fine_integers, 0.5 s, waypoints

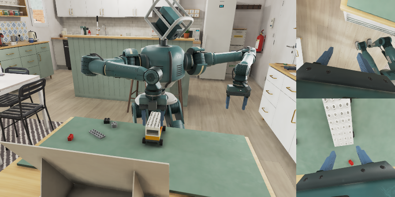R 471 -201 138, 1 1 -100, 36 93 1, 64. L 359 310 108, -1 1 -100, -44 -90 0, 75. Base. Camera 1192 -432 546, -89 26 -36, 27 96 1
47075,-20084,13848,5791,30802,140,6407,35868,31044,10806,-30560,7008,130,7490,0,0,0

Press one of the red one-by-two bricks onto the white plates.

60150,-25057,7998,-1501,31330,-139,2957,35877,31050,10794,-30563,7009,132,7490,1,-1,-2
